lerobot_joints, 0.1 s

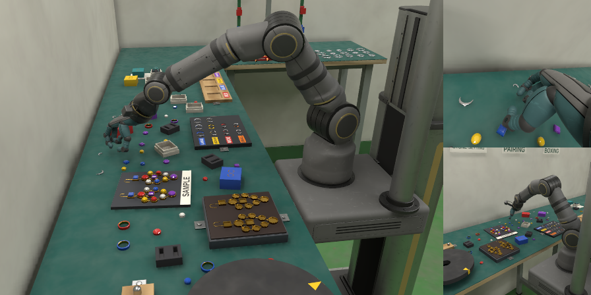R joints -16 30 -30 95 8 19 44, 612 -78 26, 25 25 -94, 67 -75 -2, 13, tips 14 21 90, 14 58 91, 6 37 62. Torso joints 395. Base. Camera 465 894 504, -12 -89 -45, -99 14 0
{"j1.pos": -16.4, "j2.pos": 29.5, "j3.pos": -29.7, "j4.pos": 95.4, "j5.pos": 8.2, "j6.pos": 19.1, "j7.pos": 43.7, "grip.pos": 17, "thumb_x.pos": 13.9, "thumb_y.pos": 21.3, "thumb_z.pos": 90.3, "index_x.pos": 14.1, "index_y.pos": 57.9, "index_z.pos": 91.3, "middle_x.pos": 5.6, "middle_y.pos": 36.7, "middle_z.pos": 62.2, "t1.pos": 395.4, "forward.pos": 0.0, "left.pos": 0.0, "turn_left.pos": 0.0}

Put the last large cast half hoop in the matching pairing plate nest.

{"j1.pos": -38.7, "j2.pos": 43.2, "j3.pos": -52.7, "j4.pos": 88.3, "j5.pos": 6.3, "j6.pos": 29.1, "j7.pos": 78.7, "grip.pos": 17, "thumb_x.pos": 13.9, "thumb_y.pos": 21.1, "thumb_z.pos": 90.3, "index_x.pos": 13.7, "index_y.pos": 57.9, "index_z.pos": 91.2, "middle_x.pos": 5.6, "middle_y.pos": 36.7, "middle_z.pos": 62.3, "t1.pos": 395.5, "forward.pos": 0.0, "left.pos": 0.1, "turn_left.pos": 0.0}
